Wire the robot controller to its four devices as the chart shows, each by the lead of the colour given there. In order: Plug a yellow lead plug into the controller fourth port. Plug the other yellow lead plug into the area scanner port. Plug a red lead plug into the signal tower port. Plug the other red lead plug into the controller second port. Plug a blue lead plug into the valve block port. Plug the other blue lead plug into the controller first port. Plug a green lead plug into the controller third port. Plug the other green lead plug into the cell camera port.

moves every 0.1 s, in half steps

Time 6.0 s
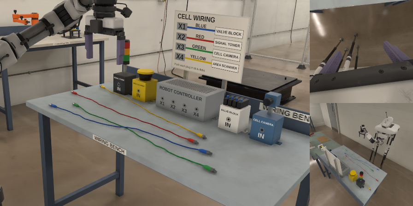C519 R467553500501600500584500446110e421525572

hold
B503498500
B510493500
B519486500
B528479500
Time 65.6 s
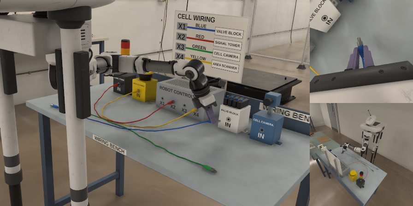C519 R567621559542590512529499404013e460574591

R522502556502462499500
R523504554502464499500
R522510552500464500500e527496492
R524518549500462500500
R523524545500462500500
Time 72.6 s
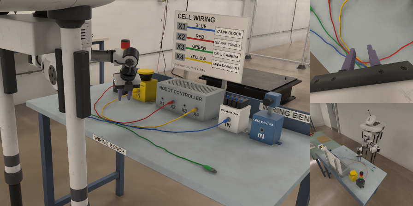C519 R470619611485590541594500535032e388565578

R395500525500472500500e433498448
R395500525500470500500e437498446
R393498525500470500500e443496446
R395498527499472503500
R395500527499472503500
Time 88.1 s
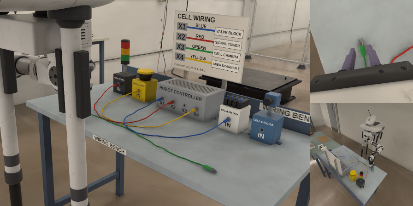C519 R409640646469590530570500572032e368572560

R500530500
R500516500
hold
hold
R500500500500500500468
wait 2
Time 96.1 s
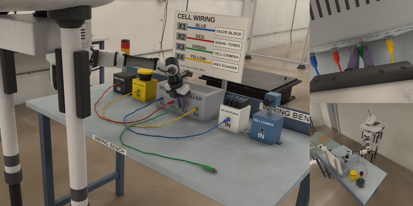C519 R542631626529590533575500434013e434569594

hold
R499500498500500500519
hold
hold
hold
hold
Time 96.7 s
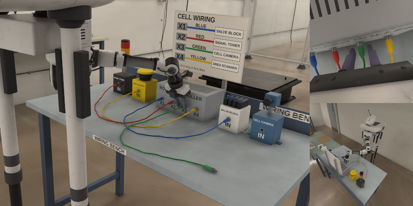C519 R542631626529590533575500434032e434569594

hold
R497490497
R489470487499502503500
R487456471499506503500
R491452450500518500500
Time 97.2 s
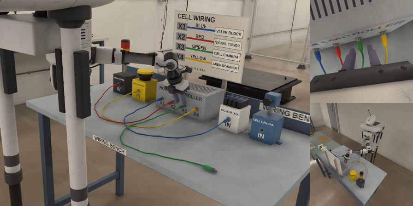C519 R540624621529590531573500431032e432566594

R497460432500528500500e474478498
R505474417500534500500e483482499
R514490403500536500500e494492500
R517498400500536500500e500500500
R519502400498536501500e509504501
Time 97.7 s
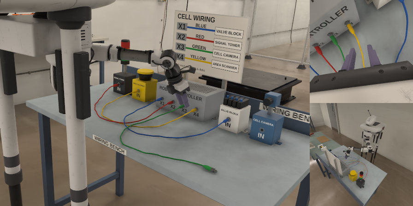C519 R542620596538590521547501412032e428563593

R519500402498536501500e513502502
R519500400500536500500e517500501
R516502398500536500500e522504504
R517498400498536501500e526502502
R517498400500536500500e532500502
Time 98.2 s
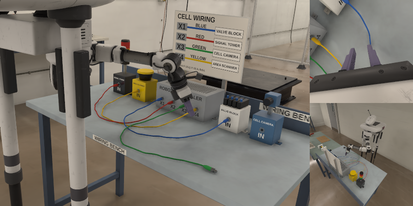C519 R547619569542590507514500401032e434563594

R517504400500536500500e537508503
R518500402498536501500e542504499
R515500401498536501500e546502498
R514500399500536500500e551502496
R514500399500536500500e555502495
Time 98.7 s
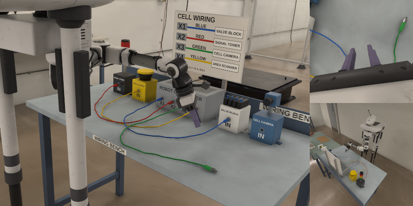C519 R551619541542590492480501402032e446564594

R515502401500536500500e558504492
R516506403499536498500e562506489
R516512403498536501500e565510486
R514518405498536501500e566512483
R512526412500534500500
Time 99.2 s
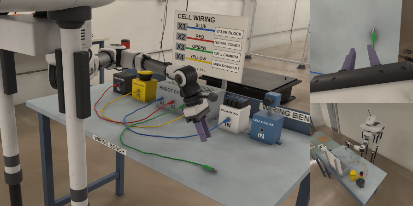C519 R555623515537590478448500414032e464566590

R510530424500530500500
R508530439499524498500
R505526456499518498500
R504514478500510500500
hold
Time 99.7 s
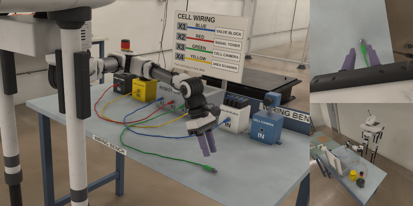C519 R556629502533590472435501424032e475570586

hold
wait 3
R498502501
hold
hold
R501522497
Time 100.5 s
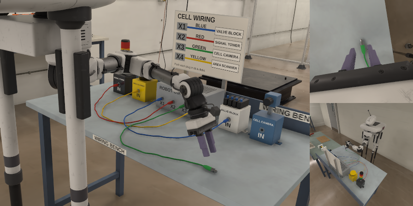C519 R556629503533590472435501424032e475571586

R501544496
R501550497500498500500e501522496
R502546499e499520498
R500538500e499518498
R500530500
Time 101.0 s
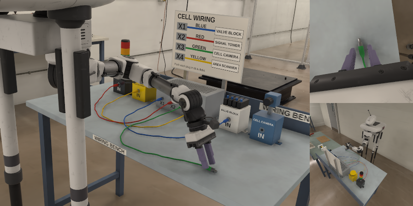C519 R556641502533590473435500424032e475577585

R500516500
hold
hold
R500500500500500500468
hold
hold
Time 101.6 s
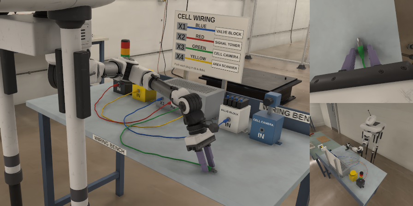C519 R556643502533590473435500424029e475578585

hold
hold
hold
R500496500
R500478500500496500500
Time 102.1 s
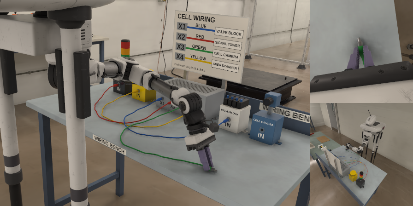C519 R556642502533590473436500424013e475578585

R501458502500490500500
R503450503500480500500
R507450508500470500500e504474501
R510454512500466500500e508472500
R516456516500464500500
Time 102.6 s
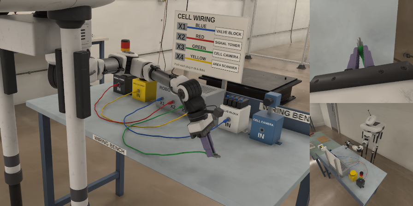C519 R558629504539590481456500410013e476572585

R522460523500464500500
R527468527500464500500
R531478532500464500500
R534484535500464500500
R537490537500464500500
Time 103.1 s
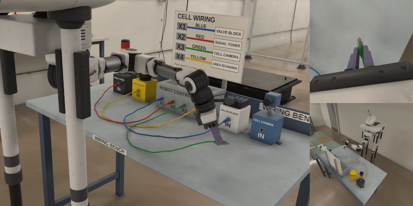C519 R566622512543590495489500401013e480568584

R537494537500464500500e518488490
R535498537502464499500
R535500537502464499500
R535502537500464500500
R535500537500464500500
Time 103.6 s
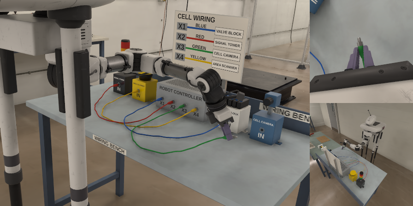C519 R576622523542590510524500403013e485567581

R534500535500464500500
R535500537500464500500e526492483
R535500537500464500500
R532498536500464500500
R532498536502464499500
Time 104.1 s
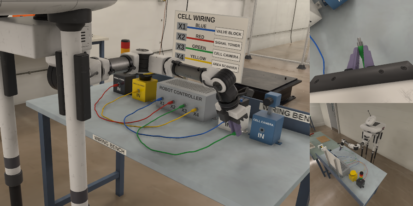C519 R585622533536590523555500417013e492567577

R534500535502464499500
R533500538500464500500
R535500539500466500500e528496475
R549506550500480500500e526494477
R560514559e523502478
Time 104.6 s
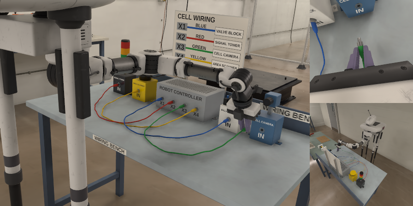C519 R597623545528590532575501434013e500566570

R558524557e517516482
R548528548e515516483
R535532537501500497500e514516485
R525528526
R512518513
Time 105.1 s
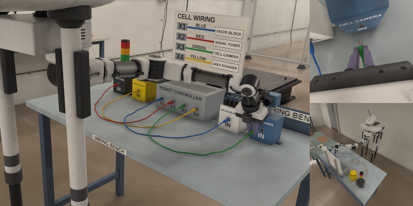C519 R607630555528590533575500434013e504571565

hold
hold
R500500500
hold
R506500500
R515502502
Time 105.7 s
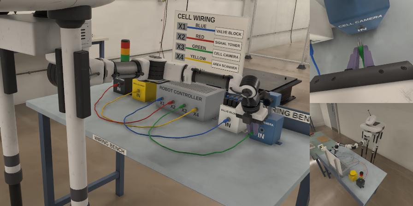C519 R608630556529590533575500434013e504571565

R520502502
R520502504
R517502507
R514500510
R510500512
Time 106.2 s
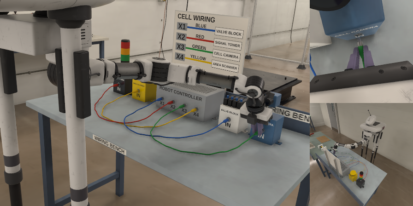C519 R613631557528590533575500434013e508572561

R509500508
R509500508
R509500510
R510500512
R511500513
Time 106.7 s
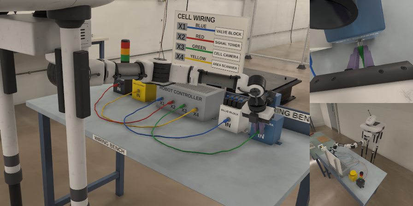C519 R615631559528590532575500434013e509572559

R513502515
R514502517
R513502515
hold
hold
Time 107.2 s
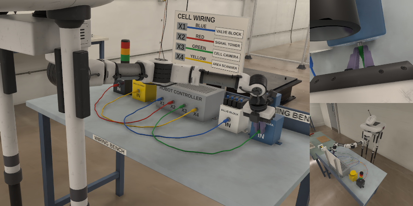C519 R616631560527591532575501434013e510572558

R503502503
R497502499
R497502497
R497500497
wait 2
R500500500500500500500
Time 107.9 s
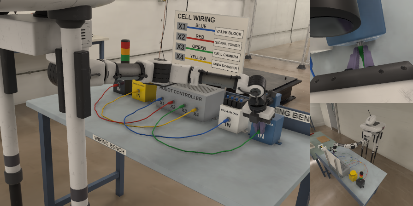C519 R616631560529590533575500434013e509572559

hold
hold
hold
R499500498500500500537
hold
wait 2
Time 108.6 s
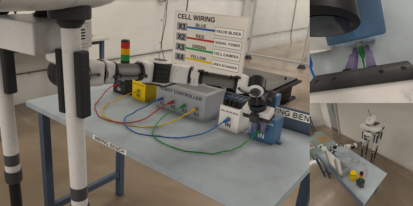C519 R616631560529590533575500434026e509572559

hold
hold
hold
hold
R497492499
R491474490499500503500
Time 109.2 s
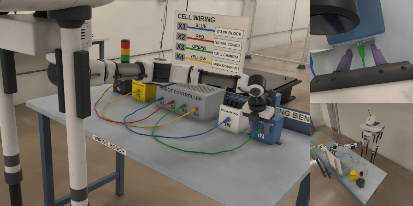C519 R615630560529590533575500434050e509572559

R484456482
R478444476500500500500
R474436470
R467434462e485462519
R461432456e485460519
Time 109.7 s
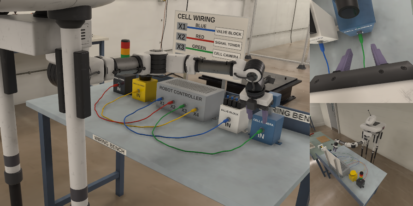C519 R608613551529590533575500434050e506565564

R454436447e486464515
R452442446
R454446447
R458450452
R463458457
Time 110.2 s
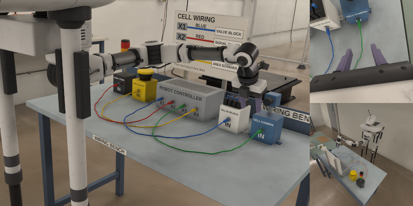C519 R595598538529590533575500434050e502557567

R473470467
R486484483e500484500
R496496495
hold
hold
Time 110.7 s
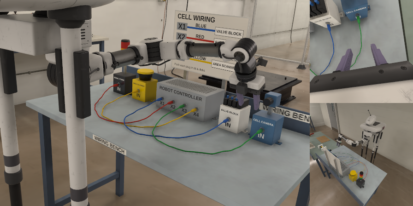C519 R593595534528590532575500434050e502554567

hold
hold
hold
hold
hold
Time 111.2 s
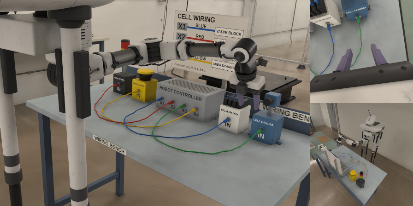C519 R593595534528590532575500434050e502554567

hold
hold
hold
hold
hold
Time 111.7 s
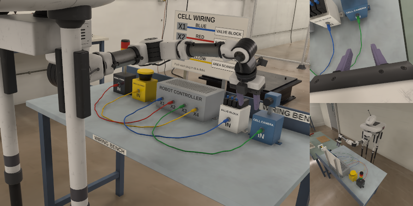C519 R593595534528590532575500434050e502554567

done
